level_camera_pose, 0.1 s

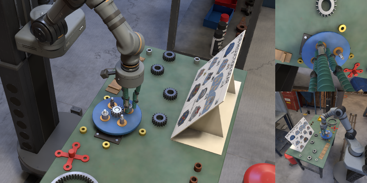R 3 1068 1024, 0 100 0, 66 0 -75, 24. Base. Camera 1135, 2 70 72, 100 -3 0
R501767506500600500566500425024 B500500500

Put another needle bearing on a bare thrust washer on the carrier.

R501767506500600500566500425019
